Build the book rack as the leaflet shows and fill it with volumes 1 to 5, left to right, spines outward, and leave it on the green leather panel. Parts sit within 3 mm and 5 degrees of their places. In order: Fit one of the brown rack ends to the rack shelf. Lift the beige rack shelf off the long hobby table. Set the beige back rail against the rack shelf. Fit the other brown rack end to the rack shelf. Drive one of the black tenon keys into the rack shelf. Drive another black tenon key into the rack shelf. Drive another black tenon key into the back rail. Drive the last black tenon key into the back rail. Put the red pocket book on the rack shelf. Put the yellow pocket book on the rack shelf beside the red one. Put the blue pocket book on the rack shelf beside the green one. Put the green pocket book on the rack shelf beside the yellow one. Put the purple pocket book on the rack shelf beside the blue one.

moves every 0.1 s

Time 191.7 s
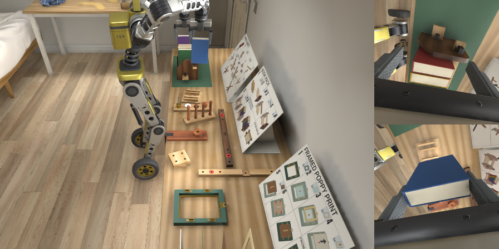C540 R518670632500600500599500490094e471606578 L496708739500600499600500502110e456635796

L499508558
L499511557
L498515557
L498517556
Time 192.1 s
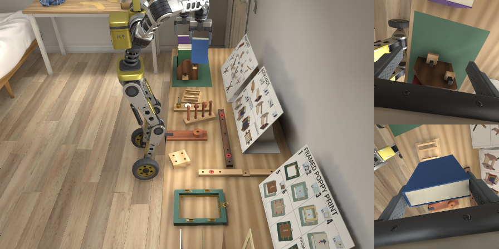C540 R518670632500600500599500490094e471606578 L496712763500600500600500502110e438644805

L498517551
L499515545e479518505
L500512535501499500500
L499508524
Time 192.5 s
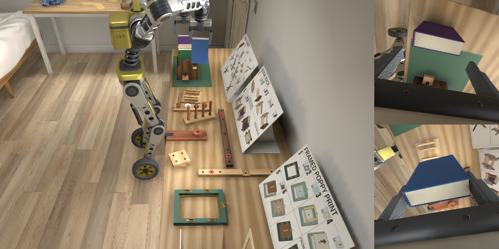C540 R518670632500600500599500490094e471606578 L495719782499600500600501502110e429651807

L500504512
hold
hold
hold
hold
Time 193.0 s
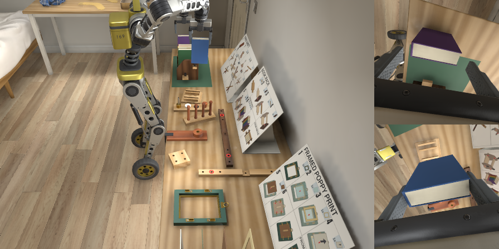C540 R518670632500600500599500490094e472606578 L495720785499600500600501503110e428651807

hold
R500499499
R500498497500501500500
R500497495500502500500
R500496492500503500500
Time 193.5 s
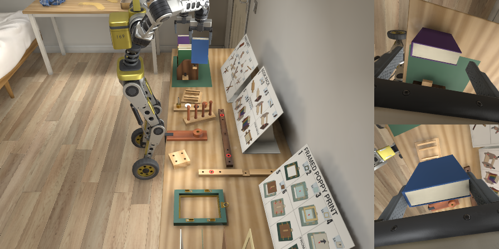C540 R518670631500600500599500488094e471606577 L495720785499600500600501503110e428651807

R500495488500503500500e491499496
R500494485500504500500e489498496
R499494484500505500500e488499494
R498493481500506500500e487500493
